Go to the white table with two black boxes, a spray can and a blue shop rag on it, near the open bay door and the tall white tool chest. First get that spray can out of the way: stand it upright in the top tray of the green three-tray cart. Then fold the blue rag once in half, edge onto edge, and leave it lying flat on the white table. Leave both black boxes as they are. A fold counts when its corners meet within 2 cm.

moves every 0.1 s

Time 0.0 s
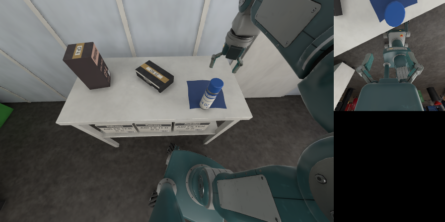C561 R547571334500600501594500467070

R501499499
R501501499502499500500
R502504500505498499500
R503508500509497498500
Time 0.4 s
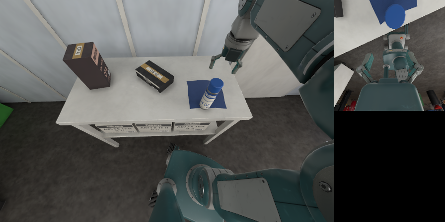C561 R547573334501600506595500469070

R504513501513496497500
R505516501515495496500
R506517502516494496500
R506517502517494496500
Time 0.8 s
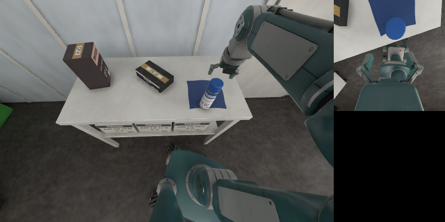C561 R549581336505596528597502477070

R505517502517495496500
R505517501517495496500
R505516501516494496500
R504512501513495497500
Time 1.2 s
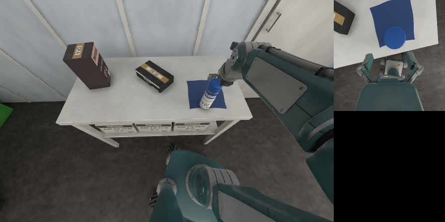C561 R551589337507586551599500485070

R503508501510497498500
R502504500506499499500
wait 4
R501498499
hold
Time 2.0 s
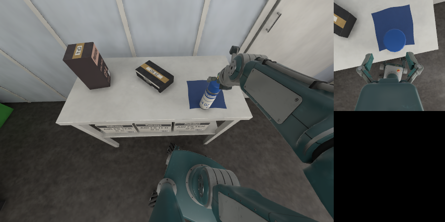C561 R552590337507582557599500487070

R501498499
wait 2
R504504504
R507510509
R509514513
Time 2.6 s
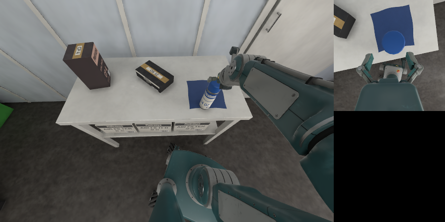C561 R553593339507582557599500487070

R510517514
R509517511
R505514507
R503513504
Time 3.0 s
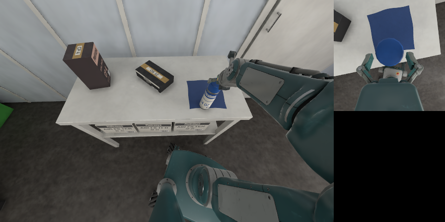C561 R556600345507582557599500487070

R502514503
R501512502
R501511502
hold
